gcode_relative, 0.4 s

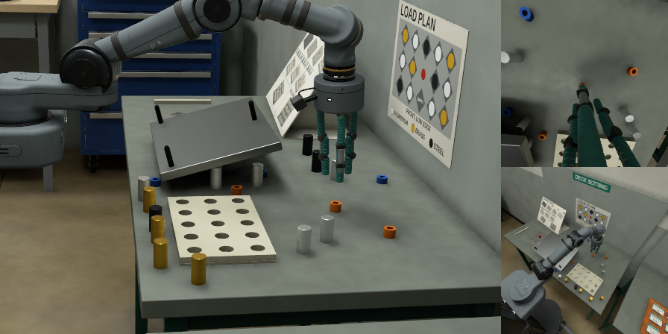R 713 -123 913, 8 5 -100, 80 -60 4, 38. Base. Camera 241 -1686 1483, 17 93 -33, 99 -17 5

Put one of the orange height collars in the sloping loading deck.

G91 G1 X-0.2 Y-0.6 Z-11.9
